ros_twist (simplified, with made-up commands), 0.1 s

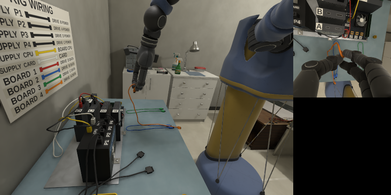R 237 -891 1039, -18 -18 -97, -98 -6 19, 0, tips 0 -9 175, 15 10 178, -15 3 176. Base. Camera 787 -901 1231, -91 9 -41, 7 100 7

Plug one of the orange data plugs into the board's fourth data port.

twist: {linear: {x: -0.045, y: 0.025, z: -0.003}, angular: {x: 0.02, y: -0.14, z: -0.68}}
gripper: {position: 0.000}
thumb: {thumb_x: 0.000, thumb_y: 0.000, thumb_z: 0.000}
index: {index_x: 0.000, index_y: 0.000, index_z: 0.000}
middle: {middle_x: 0.000, middle_y: 0.000, middle_z: 0.000}
cmd_vel: {linear: {x: 0.000, y: 0.000}, angular: {z: 0.00}}
